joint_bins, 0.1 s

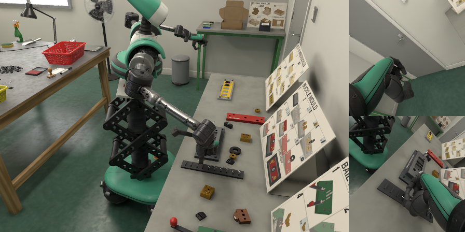R joints 75 101 -85 58 133 -92 -118, 260 -668 34, -1 -7 -100, 33 94 -7, 0, tips 18 41 106, 20 49 107, 6 45 64, -10 42 57, -21 41 52. L joints 79 117 -80 133 37 -34 51, 442 468 129, 37 24 -90, -92 -4 -39, 14, tips 17 -27 106, 17 -67 108, 6 -44 74, -10 -40 66, -21 -39 60. Torso joints 222. Base. Camera 92 -1482 731, 7 86 -51, 100 -8 -1

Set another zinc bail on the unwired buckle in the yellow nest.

130 138 133 147 124 139 136 0 128 128 128 128 128 128 128 128 128 128 128 128 128 128 128 128 128 128 128 128 128 128 37 128 128 128 128 128 128 128 128 128 128 128 128 128 128 128 128 128 128 128
